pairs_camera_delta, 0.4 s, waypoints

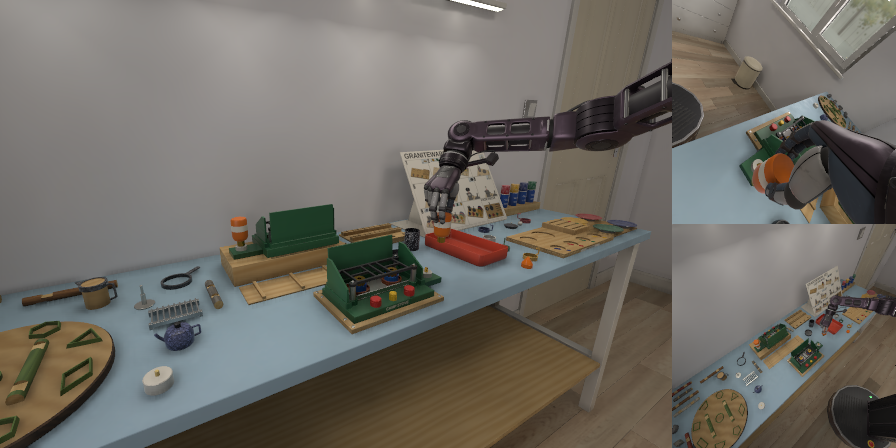R 252 -17 760, 1 96 29, -67 22 -70, 31, tips 12 17 104, 20 60 105, 5 61 105, -9 36 47, -18 35 43. Base. Camera 355, -1 -96 -29

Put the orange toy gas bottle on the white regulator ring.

position x=+0 y=+0 z=+1 grip=-14 thumb thumb_x=+3 thumb_y=+22 thumb_z=-6 index index_x=-2 index_y=-12 index_z=-3 middle middle_x=+0 middle_y=-10 middle_z=-3 ring ring_x=+1 ring_y=-1 ring_z=+0 little little_x=+0 little_y=+0 little_z=+0 | base forward=+28 left=+62 turn_left=-2.4
